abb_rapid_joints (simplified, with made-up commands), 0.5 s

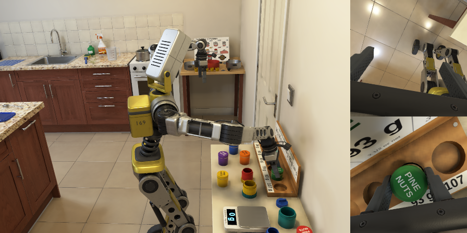R joints 94 44 -115 87 -107 63 -99, 552 -288 57, 30 -18 -94, -50 -87 0, 53. L joints 0 123 20 108 127 -96 25, 333 362 351, 0 0 -100, 0 -100 0, 110. Torso joints 417. Base. Camera -52 -1447 920, 10 91 -41, 99 -14 -6
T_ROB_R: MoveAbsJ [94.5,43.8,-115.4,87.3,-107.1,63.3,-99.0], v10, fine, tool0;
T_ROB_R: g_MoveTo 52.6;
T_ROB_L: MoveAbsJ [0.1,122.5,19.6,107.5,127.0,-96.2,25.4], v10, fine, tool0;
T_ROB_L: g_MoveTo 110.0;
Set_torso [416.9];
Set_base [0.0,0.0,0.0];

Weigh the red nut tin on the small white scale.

T_ROB_R: MoveAbsJ [94.6,43.8,-115.3,87.4,-107.1,63.4,-99.1], v10, fine, tool0;
T_ROB_R: g_MoveTo 67.6;
